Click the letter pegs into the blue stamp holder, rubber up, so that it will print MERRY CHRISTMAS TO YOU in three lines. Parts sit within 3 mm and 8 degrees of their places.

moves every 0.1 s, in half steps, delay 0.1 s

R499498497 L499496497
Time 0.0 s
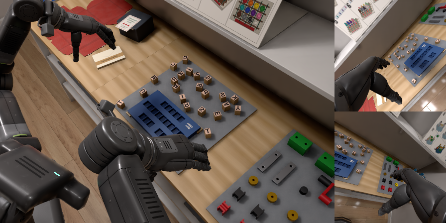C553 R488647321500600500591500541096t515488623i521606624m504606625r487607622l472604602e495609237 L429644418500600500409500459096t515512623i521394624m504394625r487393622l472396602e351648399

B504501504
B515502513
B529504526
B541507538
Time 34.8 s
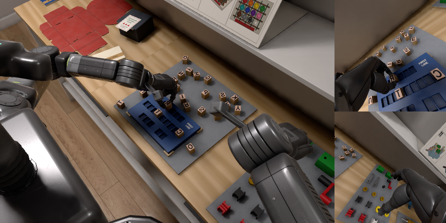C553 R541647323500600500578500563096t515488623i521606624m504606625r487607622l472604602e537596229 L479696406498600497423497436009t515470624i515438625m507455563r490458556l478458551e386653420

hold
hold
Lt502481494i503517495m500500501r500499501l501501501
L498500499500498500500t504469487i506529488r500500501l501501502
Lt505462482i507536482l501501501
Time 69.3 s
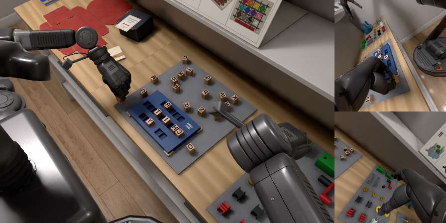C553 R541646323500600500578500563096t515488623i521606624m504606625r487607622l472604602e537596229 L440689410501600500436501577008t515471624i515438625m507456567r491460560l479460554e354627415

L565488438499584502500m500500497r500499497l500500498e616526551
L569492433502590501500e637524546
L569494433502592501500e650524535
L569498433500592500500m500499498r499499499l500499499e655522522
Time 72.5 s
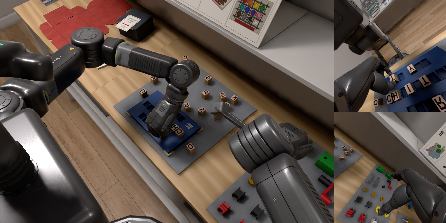C553 R541647323500600500578500563096t515488623i521606624m504606625r487607622l472604602e537596229 L474696377501600500576499565009t515471624i515438625m507455563r490457556l478458551e425640418

hold
L497500501500498500500t502483495i503516495m499500501r500500501l500500501
L500500500t503471488i505527488r500501502
L500500500500498500500t505464483i507534482r500500501
L498502499i506535482
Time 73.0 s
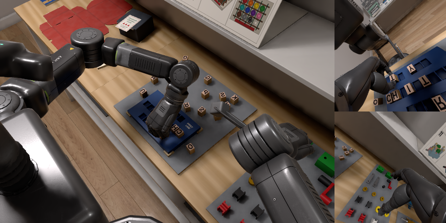C553 R541647323500600500578500563096t515488623i521606624m504606625r487607622l472604602e537596229 L474696377500600500576499565007t515469623i516438625m506455564r490458557l478458552e425640418

L497506501m500500499r499499499
L496510500l500500499
L496514500i507536481
L496518500
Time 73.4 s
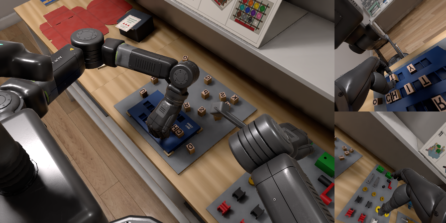C553 R541647323500600500578500563096t515488623i521606624m504606625r487607622l472604602e537596229 L474697377501600500575499566006t515468623i516438625m506455563r489457556l478458551e425640418

L497518501
L497514501
hold
L496512500
hold
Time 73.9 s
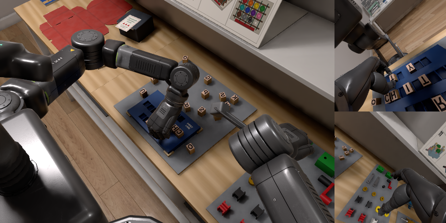C553 R541647323500600500578500563096t515488623i521606624m504606625r487607622l472604602e537596229 L474698377501600500575499566006t515468623i515438625m506455563r489457556l478458551e425641418

hold
L497506501t503473489i505527488
L497500501t501490497i502510497
Lt500501500i500499500
Lt500501500
Lt500501500i499498500
L498496499t500502500i500498500
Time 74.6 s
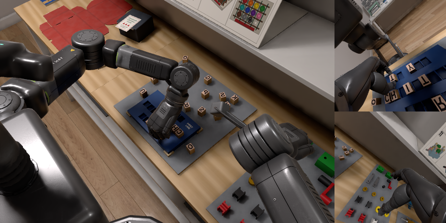C553 R541647323500600500578500563096t515488623i521606624m504606625r487607622l472604602e537596229 L474698377500600500575499566010t515471623i515436625m506455563r489457556l478458551e425641418

L498480499i500498500
L500464500500498500500t500502500
L504464509500490500500m500500501e497478505
L512474520500478500500m500501505r500500503l500501501
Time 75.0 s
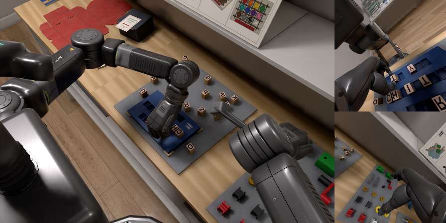C553 R541647323500600500578500563096t515488623i521606624m504606625r487607622l472604602e537596229 L474694377500600501575499566013t515473623i515434625m506455563r489457556l478458551e425639418

L523484536500460500500i500499500m500500506r500502506l501502505
L533488548500446500500m500501508r501504505l501501504
L545490564500430500500t500501501r500502505l501501506
L550492571500420500500m500500505r500499503e474494510
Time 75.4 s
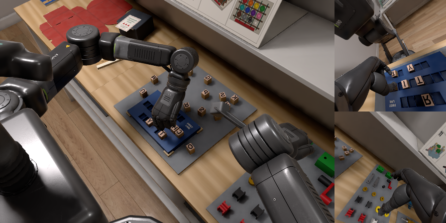C553 R541647323500600500578500563096t515488623i521606624m504606625r487607622l472604602e537596229 L480691385500600501552500586013t515473623i515433625m506457570r490460562l478460555e422638420

L552498575498414499500r500499503l501501504e476494510
L551502572501418498500r500500502l500500502
L543504563501430498500m500500501
L535506552501442498500m500500501r500501501l500500501
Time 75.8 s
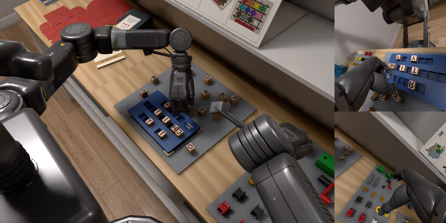C553 R541647323500600500578500563096t515488623i521606624m504606625r487607622l472604602e537596229 L491691399499600500497500600014t515474624i515433625m506456573r490459565l479461559e418637421

L524508534501460498500
L514510519501476498500
L505510507501488498500
L499508502
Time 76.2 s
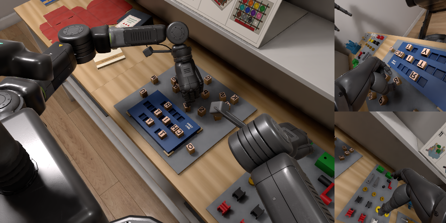C553 R541647323500600500578500563096t515488623i521606624m504606625r487607622l472604602e537596229 L495693406500600500472500596014t515474624i515433625m506457574r490460566l478461560e416638422

hold
hold
hold
L500512500500502500500
L500526500
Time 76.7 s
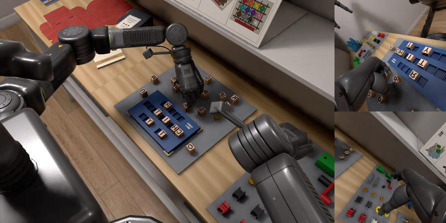C553 R541647323500600500578500563096t515488623i521606624m504606625r487607622l472604602e537596229 L495694406500600500471500596014t515474624i515433625m506457574r490460566l478461560e416639421

L498530499
L498522499t501497500i500502500
L498512499t501495500i500504500
Li500504500
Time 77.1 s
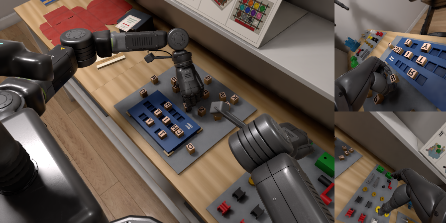C553 R541647323500600500578500563096t515488623i521606624m504606625r487607622l472604602e537596229 L495700406500600500471500596013t515473624i515433625m506457574r490460566l478461560e417642421

Lt500495500i500505500
Lt500499500i500501500
Lt500495498i500505498m500500499r500500499l501500499
L497494501t501492497i501508497m500500497r500500497l501500497
L498476499e500482504
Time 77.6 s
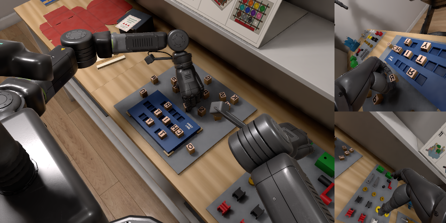C553 R541647323500600500578500563096t515488623i521606624m504606625r487607622l472604602e537596229 L495700406500600500471500596008t515470624i515437625m506456573r490460565l479461559e417642421

L498456499t500491498i501508498m500500497r500500497
L497450496500496500500m500500497r500500497l501500497
L494456494500486500500m500500497
L491464488500468500500t501492498m500500497r500500497
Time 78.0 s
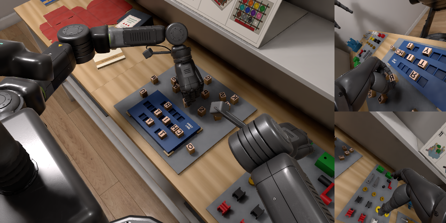C553 R541647323500600500578500563096t515488623i521606624m504606625r487607622l472604602e537596229 L495692406500600500468500595008t515469624i515437625m506456569r490460561l479461555e415637422

L485472482500450500500m500500497r500499497l500500498
L481480476500432500500
L478488474500422500500m500500497r500499497l500500498e420478513
L477492471500420500500e426474509
